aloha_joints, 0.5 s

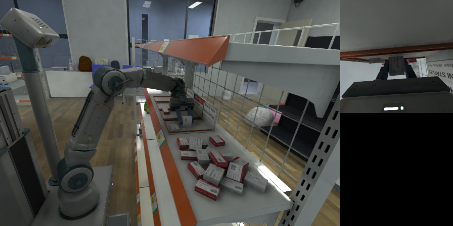R joints -25 20 4 85 -53 105 -61, 516 51 982, 1 -86 -50, 100 1 0, 39. Torso joints 257. Base. Camera 290 -561 1280, 22 90 -38, 98 -21 5
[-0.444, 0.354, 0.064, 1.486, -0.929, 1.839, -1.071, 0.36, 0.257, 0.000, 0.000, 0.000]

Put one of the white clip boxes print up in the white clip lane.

[-0.451, 0.308, 0.091, 1.446, -0.860, 1.808, -1.056, 0.28, 0.257, 0.000, 0.000, 0.000]
